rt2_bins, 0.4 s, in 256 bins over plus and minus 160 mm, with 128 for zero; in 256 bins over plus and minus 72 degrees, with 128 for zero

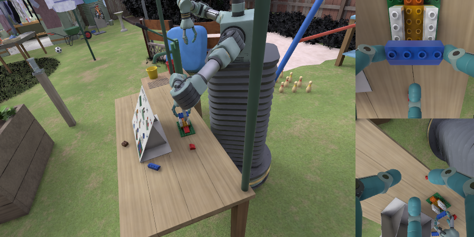R 365 -189 420, 0 0 -100, -69 72 0, 39, tips 0 -28 146, 24 14 146, -24 14 146. L 320 289 116, 0 0 -100, -53 -85 0, 66, tips 0 43 146, 37 -22 146, -32 -18 146. Base. Camera -15 1163 802, 32 -73 -60, -95 -28 -16

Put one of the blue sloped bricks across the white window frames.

0 128 128 128 128 128 128 185 128 128 128 128 128 128 128 128 128 129 128 125 128 128 128 163 128 128 128 128 128 128 128 128 128 128 128 128
